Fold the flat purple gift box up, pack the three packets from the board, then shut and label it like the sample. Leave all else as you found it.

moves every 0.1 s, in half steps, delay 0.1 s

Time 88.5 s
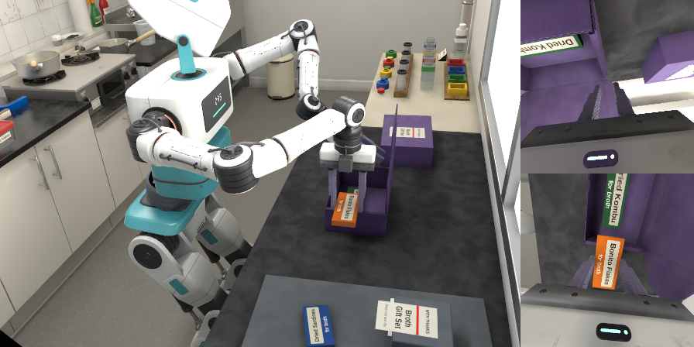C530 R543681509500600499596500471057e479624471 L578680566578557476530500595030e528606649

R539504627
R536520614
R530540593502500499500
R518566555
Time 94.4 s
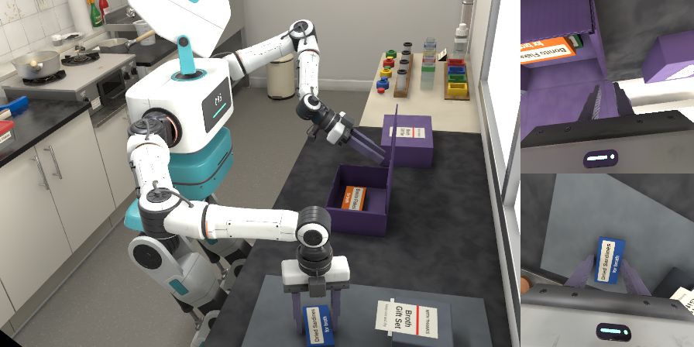C530 R514703429500600500600500501064e441633446 L578680566578557476530500595030e528606649

hold
R500500500500500500497
hold
R500500500500500500497
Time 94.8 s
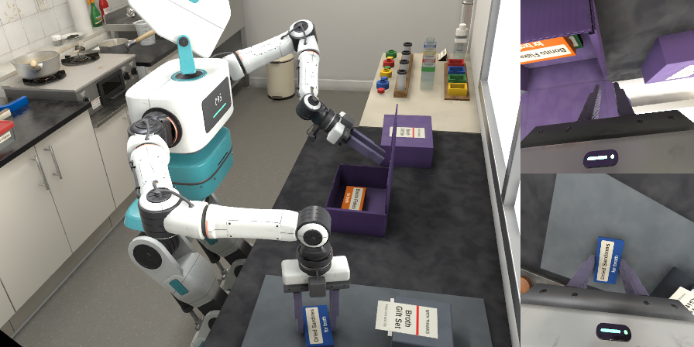C530 R514703429500600500600500501058e441633446 L578680566578557476530500595030e528606649

hold
R500500500500500500497
hold
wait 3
R502468506
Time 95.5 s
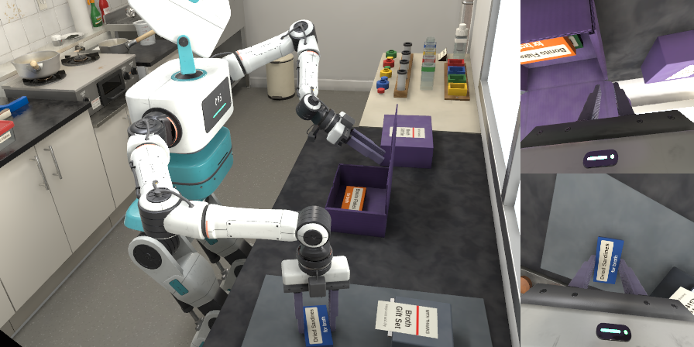C530 R514703429500600500600500501055e441633446 L578680566578557476530500595030e528606649

R506436518500502500500
R523436556500508500500
R538454597500514500500
R547466618500518500500
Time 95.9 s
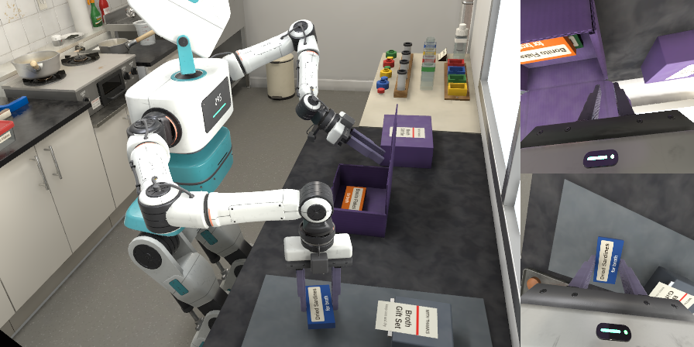C530 R518691441500600500600500496055e444629447 L578680566578557476530500595030e528606649

R551470623500518500500
R549474624500518500500
R549474624503518500500
R549474624503518500500
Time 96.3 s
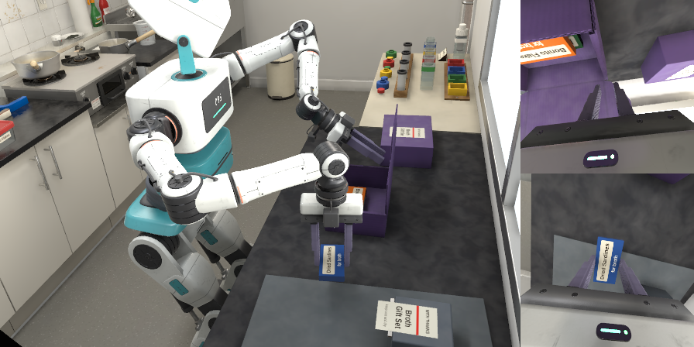C530 R529685468500600500598500482055e456628452 L578680566578557476530500595030e528606649

R549476624500516500500e570484544
R547482625500514500500e571480551
R546486627502510499500e570490557 L500500500
R541494628e572496566
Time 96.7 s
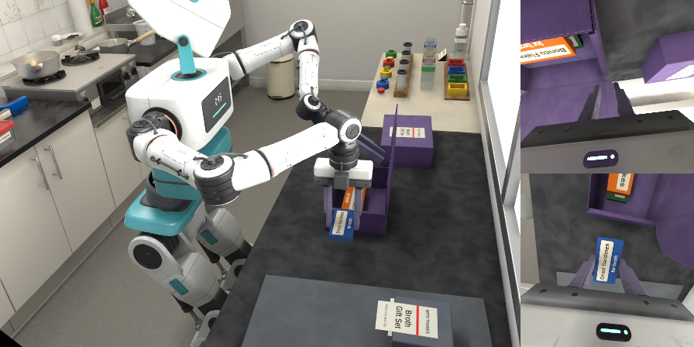C530 R539681496499600499596500472055e472625464 L578680566578557476530500595030e528606649

R540498629
R540500629
R541500628
R540504626
